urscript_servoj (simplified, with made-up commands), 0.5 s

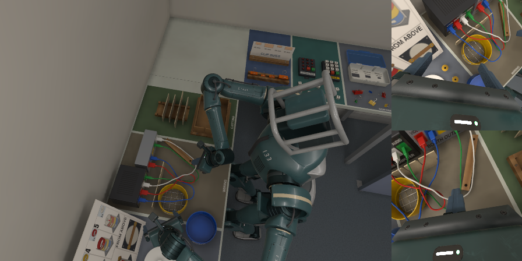R joints 100 3 -106 117 -117 95 130, 385 18 83, 57 -14 -81, -24 -97 0, 0. L joints 105 79 -99 106 -69 62 -30, 474 315 170, 35 -47 -81, -81 -59 -1, 110. Torso joints 304. Base. Camera 354 507 1221, 4 -50 -87, -99 -15 4
right: servoj([1.7374, 0.0442, -1.8543, 2.0394, -2.0379, 1.6498, 2.2701])
right: rq_move(255)
left: servoj([1.8306, 1.3808, -1.7352, 1.8536, -1.2065, 1.0905, -0.5305])
left: rq_move(0)
set_torso([0.304])
set_base([0.000, 0.000, 0.0000])

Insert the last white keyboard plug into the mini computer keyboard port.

right: servoj([1.6549, 0.1224, -1.9657, 1.9249, -2.1948, 1.4248, 2.0610])
